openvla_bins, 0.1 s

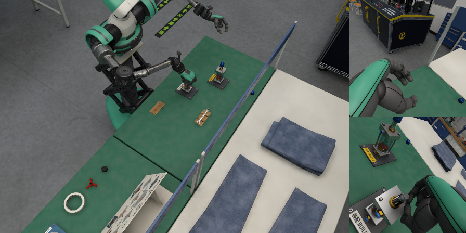R 93 -223 1876, -3 54 84, 99 15 -7, 0, tips 17 36 105, 19 55 107, 7 45 63, -10 41 57, -21 40 52. L 332 -584 1942, 41 88 23, -82 47 -33, 30, tips 15 -24 124, 24 -69 125, 6 -70 125, -10 -40 66, -21 -40 59. Base. Camera 1574, 2 -55 -84

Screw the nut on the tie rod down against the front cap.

128 128 128 128 143 151 0 128 128 128 128 128 128 128 128 128 128 129 128 128 128 128 128 128 128 128 128 128 81 128 128 128 128 128 128 128 128 128 128 128 128 128 128 128 128 128 128
